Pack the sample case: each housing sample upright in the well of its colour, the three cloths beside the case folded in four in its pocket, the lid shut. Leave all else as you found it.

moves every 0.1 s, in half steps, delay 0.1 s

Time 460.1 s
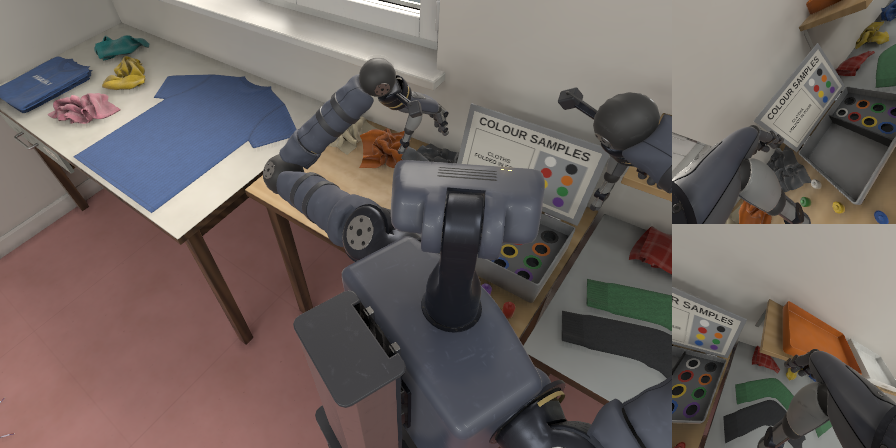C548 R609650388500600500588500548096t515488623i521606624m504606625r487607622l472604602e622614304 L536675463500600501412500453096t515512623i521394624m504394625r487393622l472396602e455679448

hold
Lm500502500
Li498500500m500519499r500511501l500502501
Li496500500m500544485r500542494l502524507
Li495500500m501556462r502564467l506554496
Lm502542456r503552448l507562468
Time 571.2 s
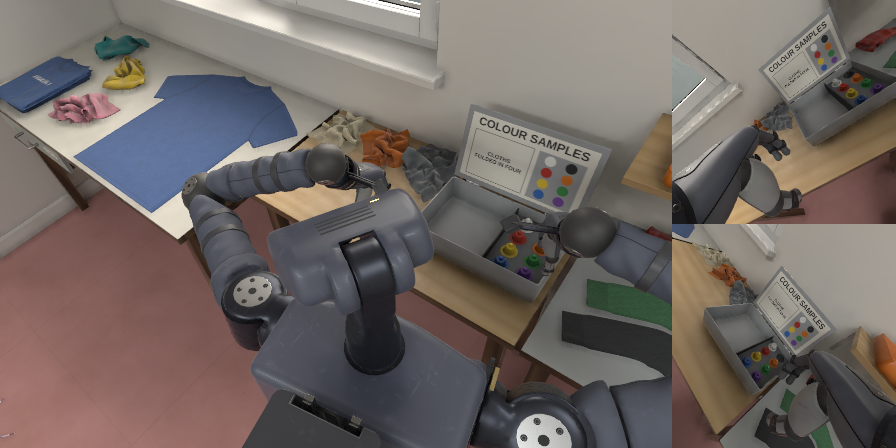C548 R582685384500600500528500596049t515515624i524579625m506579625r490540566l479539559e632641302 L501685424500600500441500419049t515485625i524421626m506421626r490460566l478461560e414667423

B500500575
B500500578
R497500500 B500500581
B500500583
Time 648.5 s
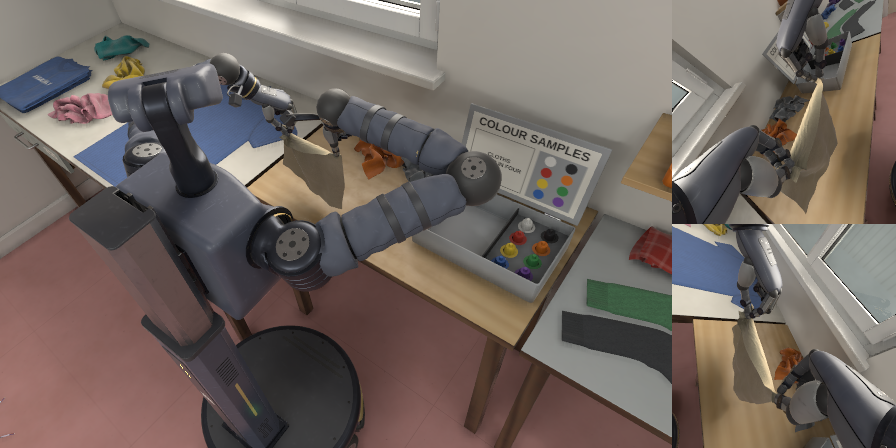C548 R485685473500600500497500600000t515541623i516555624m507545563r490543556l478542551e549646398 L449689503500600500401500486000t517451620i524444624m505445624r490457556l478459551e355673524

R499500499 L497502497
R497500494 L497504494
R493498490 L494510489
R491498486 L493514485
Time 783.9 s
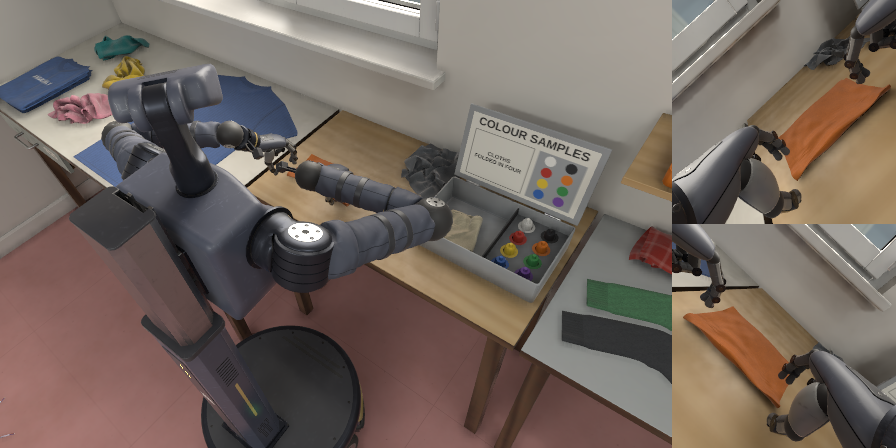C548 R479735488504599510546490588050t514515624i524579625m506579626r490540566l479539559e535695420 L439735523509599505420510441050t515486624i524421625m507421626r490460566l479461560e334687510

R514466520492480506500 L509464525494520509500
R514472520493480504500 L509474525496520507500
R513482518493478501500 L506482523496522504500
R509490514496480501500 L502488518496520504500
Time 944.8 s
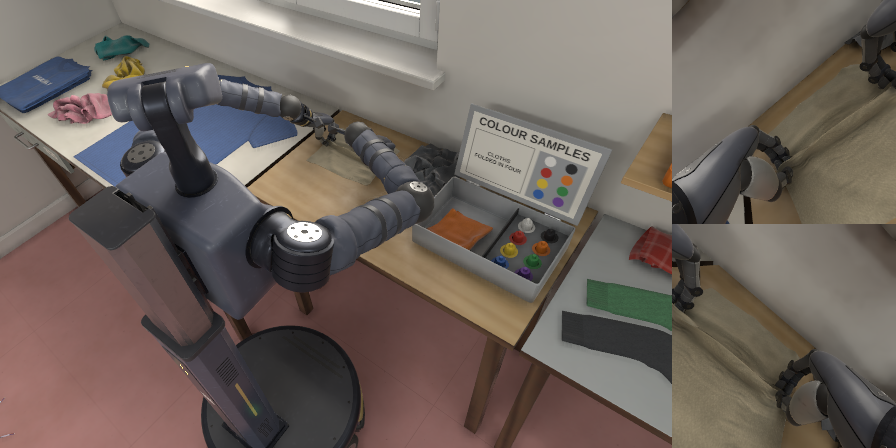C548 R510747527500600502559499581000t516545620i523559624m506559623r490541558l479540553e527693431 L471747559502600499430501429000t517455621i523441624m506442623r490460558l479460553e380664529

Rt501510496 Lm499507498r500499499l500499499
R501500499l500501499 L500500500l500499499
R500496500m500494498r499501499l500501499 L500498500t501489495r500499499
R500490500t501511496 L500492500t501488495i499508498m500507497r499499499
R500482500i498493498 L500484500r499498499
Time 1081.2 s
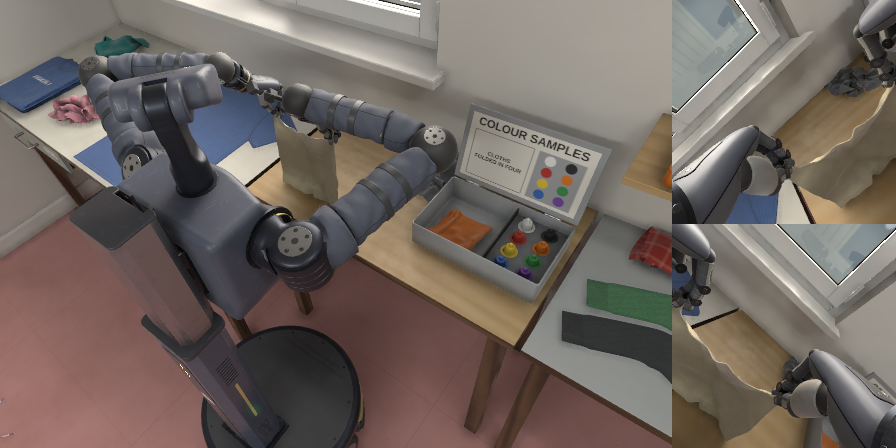C548 R482690492503600504554495584000t515542625i524547625m505546624r490543556l478542551e536652427 L442691526503600503425504434000t517451621i524443625m507452622r490457556l478458551e340641514

R519516521496500501500 L519516521497500503500
R520514522496500501500 L520514522497500503500
R520514522 L520514522497500503500e524488510
R519516521499500501500 L519516521497500503500e526488508
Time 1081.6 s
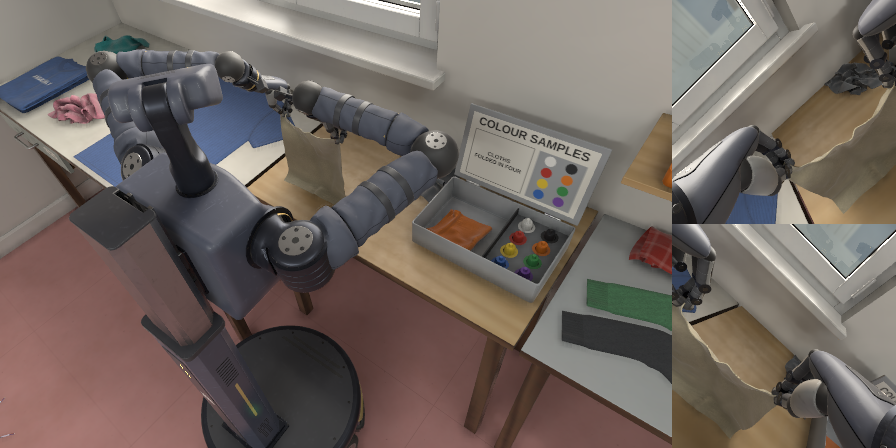C548 R486694497501600500554499584000t515542625i524547625m505546624r490543556l478542551e536655427 L446694530501600501425501434000t517451621i524443625m507452622r490457556l478458551e345640516

R517518520499500501500 L517518520
R516518518 L516518518
R516518518 L516518518
R517520520 L516520518
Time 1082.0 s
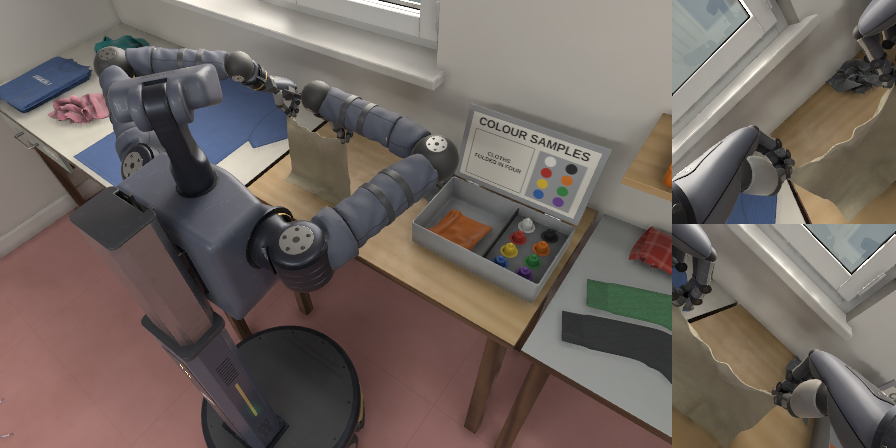C548 R489698501500600500554500584000t515542625i524547625m505546624r490543556l478542551e537658427 L450698534500600500425500434000t517451621i524443625m507452622r490457556l478458551e350639518

R516520518 L517520520
R516522518 L516522518
R516522518e501504499 L514522517
R514522517e501504499 L514522517
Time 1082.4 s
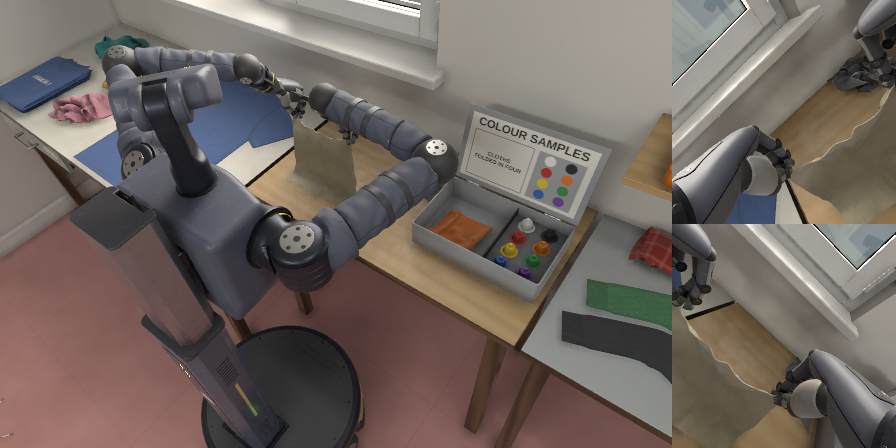C548 R493703506500600500554500584000t515542625i524547625m505546624r490543556l478542551e537661427 L454703539500600500425500434000t517451621i524443625m507452622r490457556l478458551e355640520

R516520515 L514520520
R516522515 L514522517e516520513
R516522518501500499500 L514522517501500499500
R514522517 L514522517503500497500
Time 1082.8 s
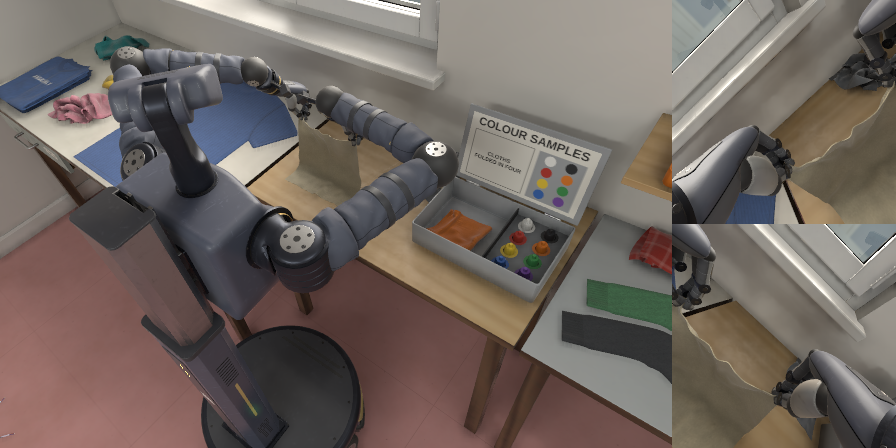C548 R497708509501600500554500584000t515542625i524547625m505546624r490543556l478542551e537663427 L457708543500600500425500434000t517451621i524443625m507452622r490457556l478458551e359643523

R513522515504500499500 L514522517504500496500
R513522515506500497500 L513522515504500496500
R516524515506500497500 L513522515503500497500
R514524517 L516522515503500497500
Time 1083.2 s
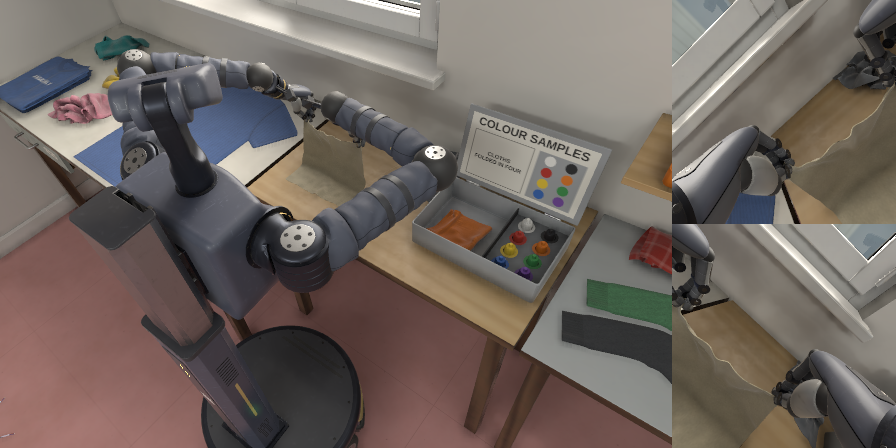C548 R499712512502600503554497584000t515542625i524547625m505546624r490543556l478542551e537665427 L459712546503600502425503434000t517451621i524443625m507452622r490457556l478458551e361645524

R514522514503500497500 L516524515504500496500
R513522515506500497500 L513522515504500496500
R511520514506500497500 L510520513503500497500
R510518510 L509518511503500497500
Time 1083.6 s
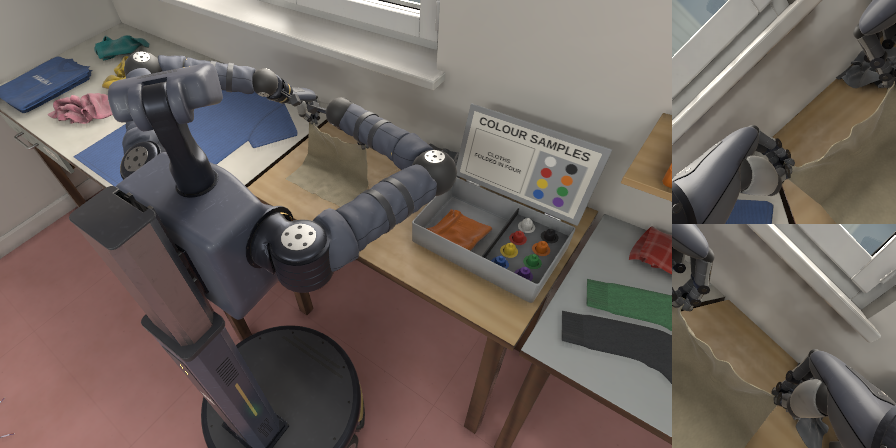C548 R502717516504600506554493584000t515542625i524547625m505546624r490543556l478542551e537668427 L462717549505600505425507434000t517451621i524443625m507452622r490457556l478458551e364648525

R507512507501500499500 L509514508503500497500
R504508504501500499500 L504508504
R501504501 L501502501
hold
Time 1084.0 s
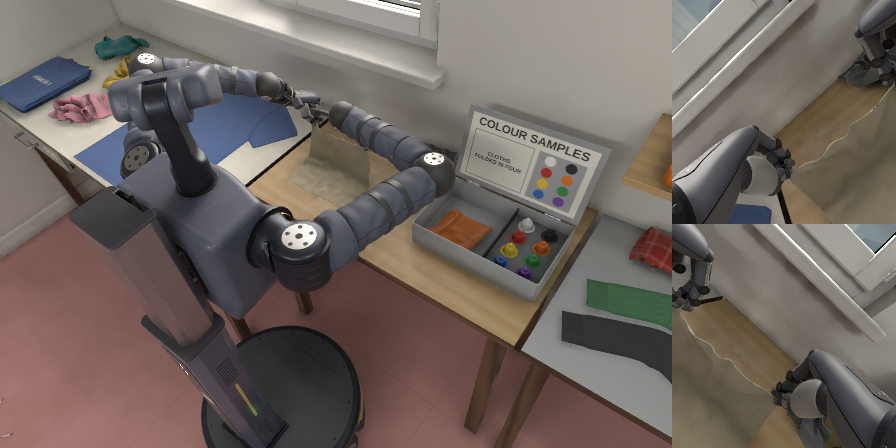C548 R504719517505600507554492584000t515542625i524547625m505546624r490543556l478542551e536670428 L464720551506600506425509434000t517451621i524443625m507452622r490457556l478458551e365649526

hold
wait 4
R499498499501500499500 L499500499
R497500494 L497500494501500499500
R493500490504500499500 L491500489504500496500
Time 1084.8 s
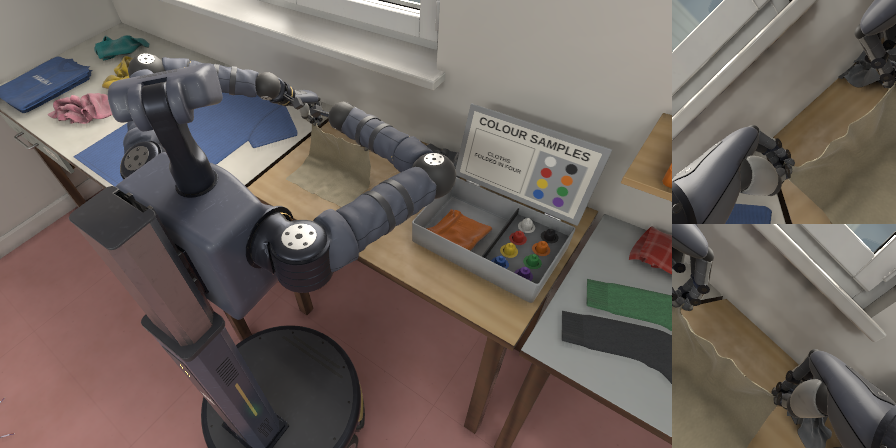C548 R504719517505600507553491584000t515542625i524547625m505546624r490543556l478542551e536670427 L464719551506600506426509434000t517451621i524443625m507452622r490457556l478458551e365649526

R490500485506500497500 L489500483506500494500
R487500482508500494500 L486502480506500494500
R487502479508500494500 L484504479506500491500
R486504477508500494500 L484504479506500491500
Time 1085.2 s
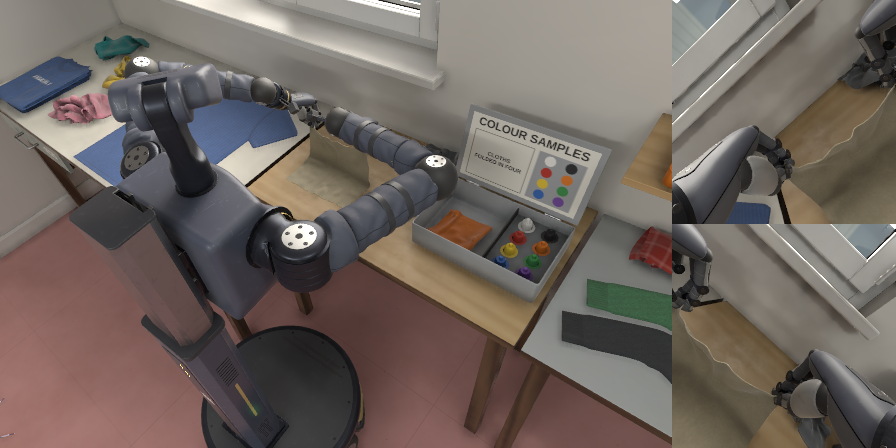C548 R502719515508599511553486584000t515542625i523547624m505546624r490543556l478542551e537671426 L462720548510599509426514434000t517451621i524444625m507452622r490457556l478458551e361651525

R484504479508500494500e504500493 L484504479507500493500e476508493
R486506480508500494500 L484504479507500493500
R486504480508500494500 L486504477507500493500
R486506480510500493500 L486506480508500491500
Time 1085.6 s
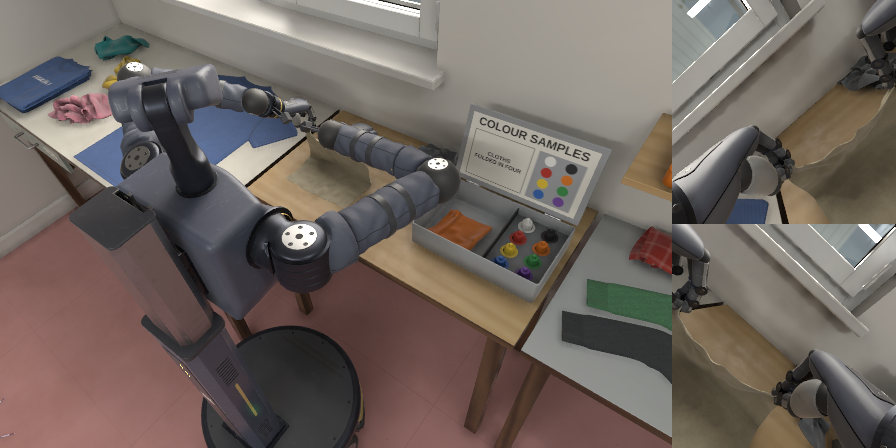C548 R498720510512598519552478582000t515542625i523547624m505546624r490543556l478542551e538673424 L458721543517597515427522435000t517451621i524444625m507452622r490457556l478458551e354655524

R486508480510500493500 L484508482508500491500
R486510480510500493500 L483512480507500490500
R484512482510500493500 L484512482507500490500
R484514482511500494500 L484514482508500491500
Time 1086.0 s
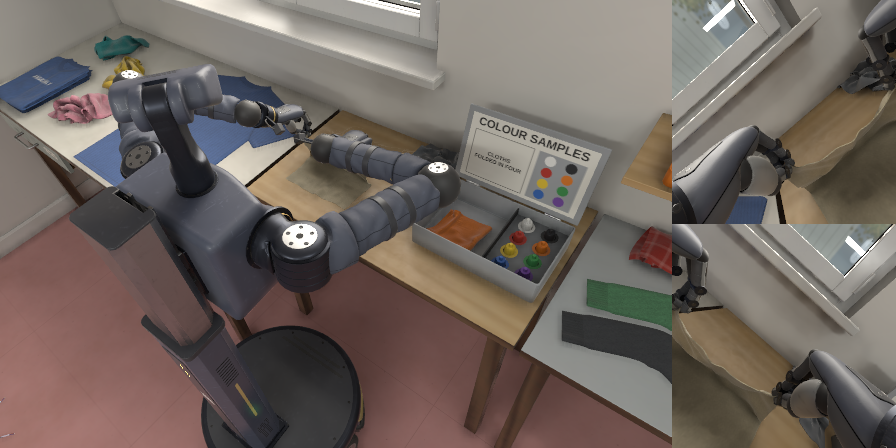C548 R496722507517595525551470581000t515542625i523547624m505546624r490543556l478542551e539675424 L456722540522595520429530436000t517451621i524444625m507452622r490457556l478458551e350659522

R484514482511500494500 L484514482508500491500
R484516482510500493500e496510504 L484516482508500491500
R484516482510500493500 L486516483508500491500
R486516483508500494500 L486516483507500490500
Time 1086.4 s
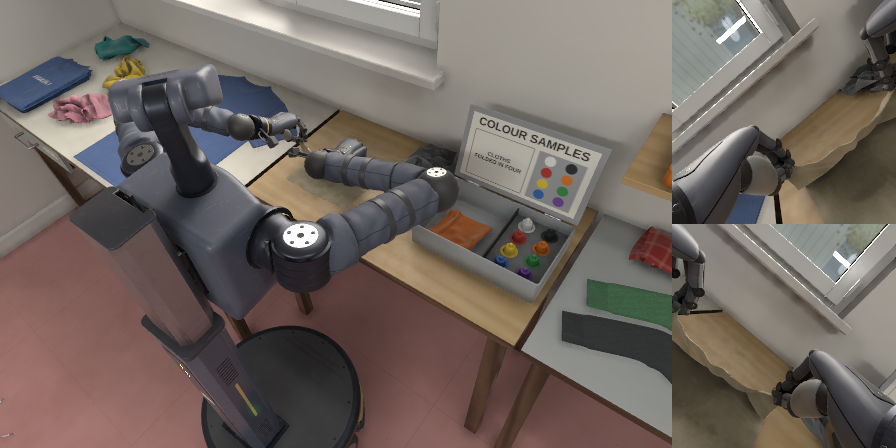C548 R493725503521592532549462578000t515542625i523547624m505546624r490543556l478542551e538678424 L453725536529592526431538439000t517451621i524444625m507452622r490457556l478458551e346664521

R487516485508500494500 L487516485506500491500
R487516485508500494500 L487516485507500493500
R487516485510500496500 L487518485507500493500
R487518485508500494500 L486518486507500493500
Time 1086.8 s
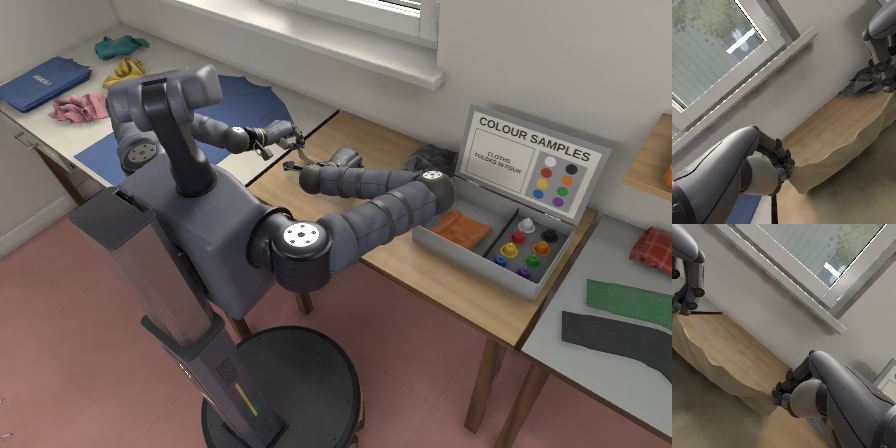C548 R490728500525589539547454575000t515542625i523547624m505546624r490543556l478542551e536683425 L450728533535588531434547441000t517451621i524444625m507452622r490457556l478458551e342669519

R487518485508500494500 L487518485507500493500
R487520485508500494500 L487520485507500493500
R489520486508500494500e490514507 L489520486507500493500
R487518487508500494500 L489520486506502494500
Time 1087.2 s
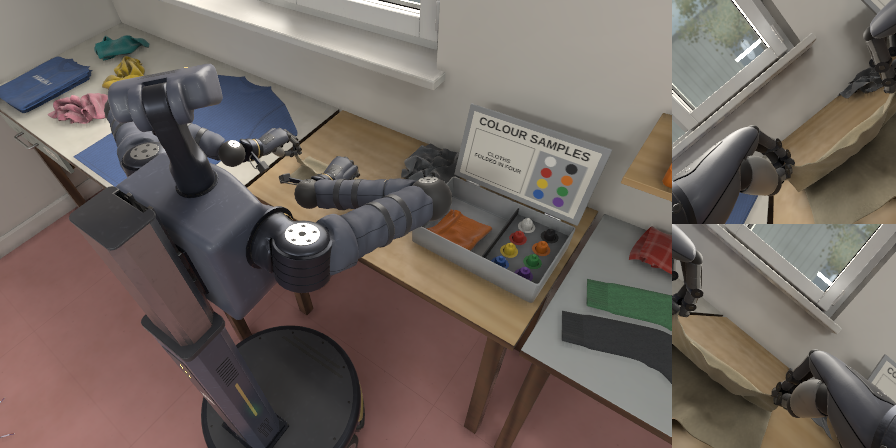C548 R487732496529585545545447572000t515542625i523547624m505546624r490543556l478542551e534687426 L447732530539585536437553444000t517451621i524444625m507452622r490457556l478458551e340673517

R490518487507500496500 L487520487506500494500
R489520486506500497500 L487520487506500494500
R490520487506500497500 L490520487503500494500
R490520487506500497500 L490520487503500494500
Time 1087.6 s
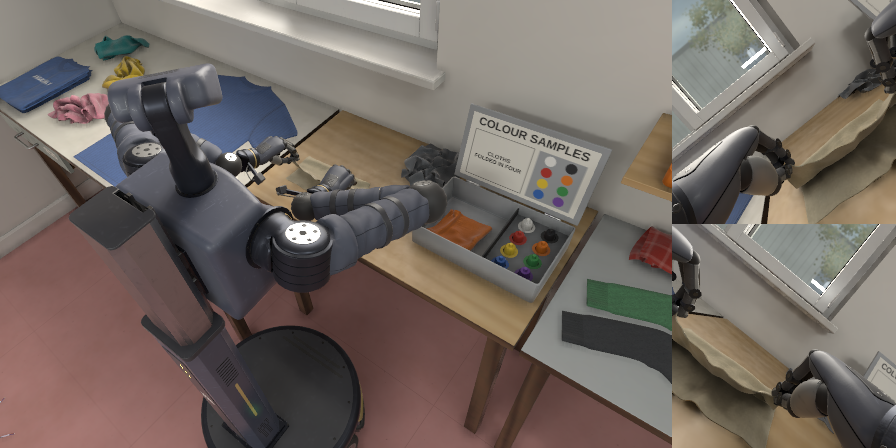C548 R485736494531582548544443569000t515542625i523547624m505546624r490543556l478542551e533689427 L445736528543582538439558446000t517451621i524444625m507452622r490457556l478458551e340675517

R490520487504500496500 L490520487504500496500e509508503
R490520487503500497500 L490520487e506506503
R491520489503500497500 L491520489503500497500
R493518490 L493520490
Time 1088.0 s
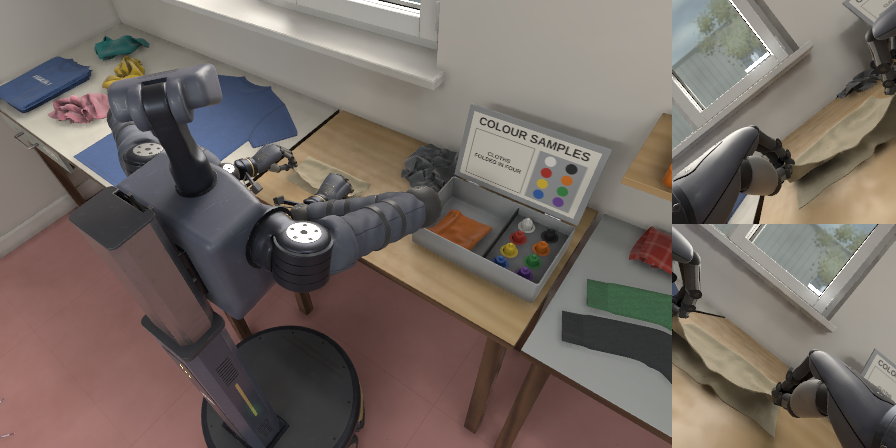C548 R483740492533580551542440567000t515542625i523547624m505546624r490543556l478542551e530693427 L443740525545580540441561447000t517451621i524444625m507452622r490457556l478458551e340677517

R491518492 L493516493
R494512494 L494510494
R497506497 L496508496
hold
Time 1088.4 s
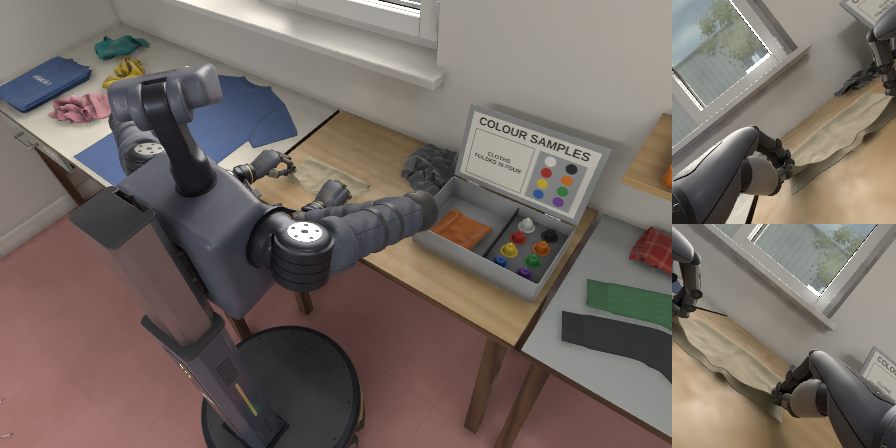C548 R481743490533579552542439567000t515542625i523547624m505546624r490543556l478542551e529696427 L441743523546579541441562447000t517451621i524444625m507452622r490457556l478458551e340679516

hold
R501500499
hold
hold
R500500500
